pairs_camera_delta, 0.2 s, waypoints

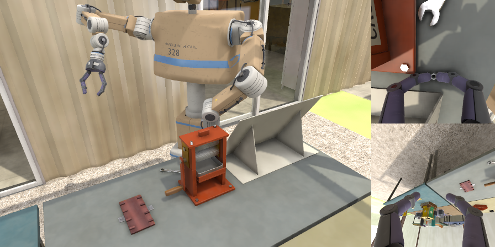R -427 -144 1229, -14 99 -3, 97 13 -19, 54, tips 0 -35 146, 0 35 146. L 121 194 1264, 5 87 49, -57 -38 73, 8, tips 0 14 129, 0 -11 130. Base. Camera 788, -5 -87 -49

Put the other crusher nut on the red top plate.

R: position x=+0 y=+0 z=+0 rotation rx=+0.0 ry=+0.0 rz=+0.0 grip=+1 thumb thumb_x=+0 thumb_y=+0 thumb_z=+0 index index_x=+0 index_y=+1 index_z=+0 | L: position x=-1 y=-3 z=-1 rotation rx=+0.0 ry=-0.2 rz=-0.1 grip=-8 thumb thumb_x=+0 thumb_y=-2 thumb_z=-1 index index_x=+0 index_y=+4 index_z=-2 | base forward=+0 left=+0 turn_left=+0.0
